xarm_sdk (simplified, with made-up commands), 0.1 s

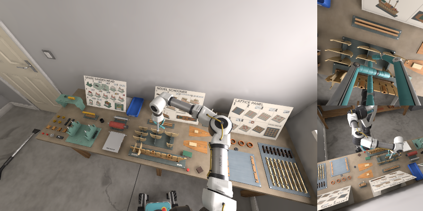R 599 -30 135, 1 0 -100, -50 -86 -1, 40, tips 0 53 154, 12 7 199, -11 6 199. Camera 109 -10 1035, 62 -4 -78, -6 -100 0
arm.set_servo_cartesian([599.2, -29.5, 135.4, -179.6, -0.4, -30.3])
arm.set_gripper_position(196)
arm.move_thumb(0.0, 53.2, 154.2)
arm.move_index(11.6, 6.9, 199.0)
arm.move_middle(-11.4, 6.3, 199.2)

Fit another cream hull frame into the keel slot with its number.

arm.set_servo_cartesian([610.2, -38.1, 112.5, -180.0, -0.5, -18.6])
arm.set_gripper_position(197)
arm.move_thumb(0.0, 52.9, 154.2)
arm.move_index(11.3, 7.0, 199.0)
arm.move_middle(-11.7, 6.5, 198.6)
